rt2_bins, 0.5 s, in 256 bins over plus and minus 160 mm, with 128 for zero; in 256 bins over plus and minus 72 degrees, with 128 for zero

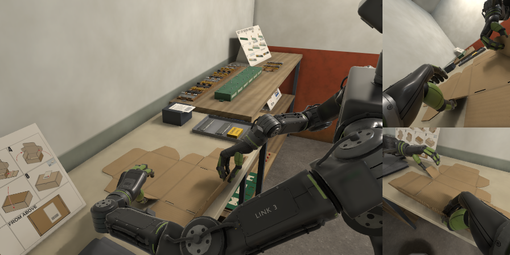R 386 -44 46, -7 49 -87, 99 11 -2, 0, tips 17 41 123, 20 54 124, 4 56 124, -12 54 120, -27 53 108. L 591 129 61, 15 -67 -72, -17 70 -69, 62, tips 15 -9 125, 21 -85 126, 4 -85 125, -12 -86 122, -27 -87 109. Base. Camera 113 716 638, 42 -79 -44, -88 -47 -2

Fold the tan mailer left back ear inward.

0 137 128 128 129 141 128 255 127 128 129 128 128 128 128 129 128 128 128 128 128 128 128 128 128 128 128 128 128 97 128 128 127 128 128 128 128 128 128 128 128 128 128 128 128 128 128 128
